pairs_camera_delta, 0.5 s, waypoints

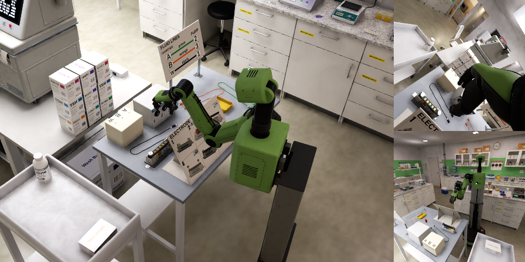R -154 -101 2011, 2 54 84, -90 -36 25, 56, tips 15 11 125, 21 82 125, 4 83 125, -12 84 122. Base. Camera 2586, 3 -73 -68

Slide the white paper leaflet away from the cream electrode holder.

position x=+63 y=+58 z=+80 rotation rx=-4.4 ry=+15.2 rz=-3.3 grip=+1 thumb thumb_x=+0 thumb_y=-2 thumb_z=+0 index index_x=+1 index_y=+1 index_z=+0 middle middle_x=+0 middle_y=+0 middle_z=+0 ring ring_x=+0 ring_y=+0 ring_z=+0 | base forward=+0 left=+0 turn_left=+0.0
